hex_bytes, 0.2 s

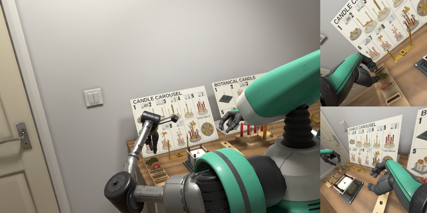R 254 568 1132, -67 64 -37, -49 -1 87, 24, tips 15 27 124, 24 66 126, 7 67 125, -10 40 66, -22 39 60. L -83 600 1053, 1 100 1, 24 1 -97, 17, tips 15 -31 125, 24 -63 126, 7 -63 126, -10 -40 66, -21 -39 60. Base. Camera 1561, -3 35 93, 100 9 0

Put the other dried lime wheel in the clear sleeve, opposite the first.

800800800800800800BE58008008008008008008008008008008008008008008007B87F09267FF7FC795D32800800800800800800800800800800800800800800800800800800
